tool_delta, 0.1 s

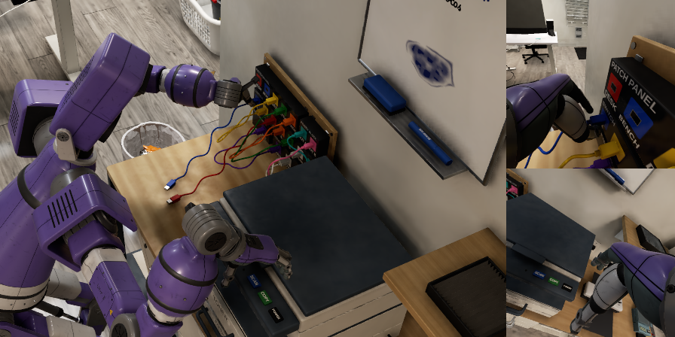R 54 1217 917, 0 100 0, 92 0 38, 96, tips 15 -12 123, 21 106 124, 4 106 125, -13 107 122. L 56 1502 1787, 53 80 28, 47 0 -88, 14, tips 15 -26 124, 15 -68 125, 6 -43 74, -10 -40 66. Base. Camera 1675, 3 71 70, 100 -4 0

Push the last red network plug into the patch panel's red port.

R500500500 L489507467492496512500t500499500i500500500m500500500r500500500 B500500500
